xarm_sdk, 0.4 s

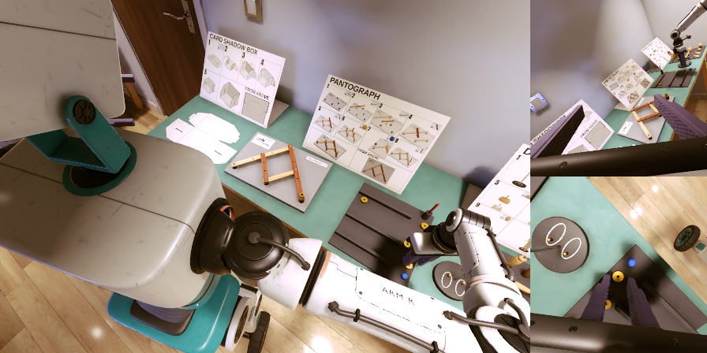R 280 -617 58, 0 0 -100, -32 95 0, 31. L 355 251 393, 49 -85 -19, -85 -42 -32, 128. Base. Camera -57 -305 835, 52 22 -82, 32 -95 -4
right.set_servo_cartesian([280.3, -617.4, 58.1, 179.9, 0.1, -161.1])
right.set_gripper_position(204)
left.set_servo_cartesian([355.1, 250.7, 392.6, -120.5, -68.4, -121.3])
left.set_gripper_position(850)
base.move(0.0, 0.0, 0.0)

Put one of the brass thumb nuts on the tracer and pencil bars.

right.set_servo_cartesian([279.5, -618.6, 28.8, 180.3, -0.2, -156.2])
left.set_servo_cartesian([355.2, 250.6, 392.6, -120.4, -68.4, -121.2])
